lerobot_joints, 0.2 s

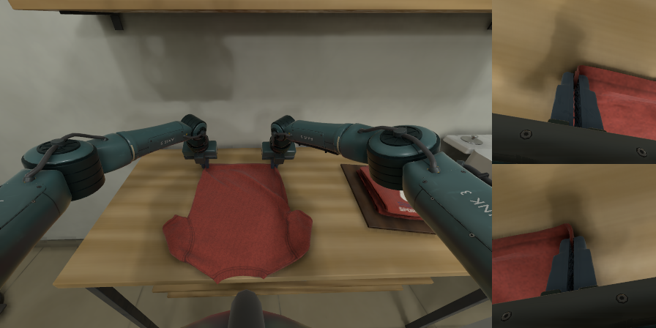R joints 89 7 -115 41 -83 56 36, 687 -109 818, 35 1 -94, 3 -100 0, 3. L joints 85 15 -99 47 -99 63 38, 685 158 821, 34 2 -94, 4 -100 0, 4. Torso joints 329. Base. Head 0 38. Camera 115 0 1270, 79 0 -61, 0 -100 0
{"right_j1.pos": 89.5, "right_j2.pos": 6.6, "right_j3.pos": -115.1, "right_j4.pos": 41.1, "right_j5.pos": -83.0, "right_j6.pos": 56.3, "right_j7.pos": 35.5, "right_grip.pos": 3, "left_j1.pos": 84.6, "left_j2.pos": 15.4, "left_j3.pos": -98.7, "left_j4.pos": 46.9, "left_j5.pos": -99.4, "left_j6.pos": 63.0, "left_j7.pos": 37.9, "left_grip.pos": 4, "t1.pos": 329.1, "forward.pos": 0.0, "left.pos": 0.0, "turn_left.pos": 0.0, "pan.pos": 0.1, "tilt.pos": 38.0}

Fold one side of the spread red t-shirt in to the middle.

{"right_j1.pos": 88.8, "right_j2.pos": 6.1, "right_j3.pos": -115.0, "right_j4.pos": 40.0, "right_j5.pos": -82.9, "right_j6.pos": 56.1, "right_j7.pos": 35.0, "right_grip.pos": 0, "left_j1.pos": 84.2, "left_j2.pos": 14.9, "left_j3.pos": -98.7, "left_j4.pos": 45.8, "left_j5.pos": -99.3, "left_j6.pos": 62.7, "left_j7.pos": 37.4, "left_grip.pos": 6, "t1.pos": 329.0, "forward.pos": 0.1, "left.pos": 0.0, "turn_left.pos": 0.0, "pan.pos": 0.1, "tilt.pos": 37.9}
